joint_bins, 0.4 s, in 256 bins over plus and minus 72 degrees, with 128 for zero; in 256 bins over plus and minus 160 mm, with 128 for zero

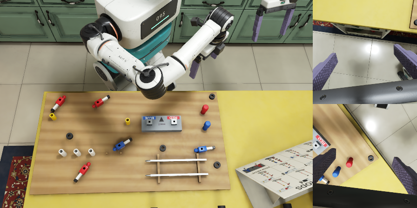R joints 102 7 -77 94 -76 103 -90, 373 33 244, 0 0 -100, 0 100 0, 128. L joints 100 72 -75 104 -82 94 6, 479 347 263, 30 -16 -94, -48 -88 0, 128. Torso joints 294. Base. Camera 615 -555 1103, -27 34 -90, 72 69 5

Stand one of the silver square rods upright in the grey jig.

127 128 128 127 128 128 127 255 128 127 128 127 128 128 128 255 128 135 128 125
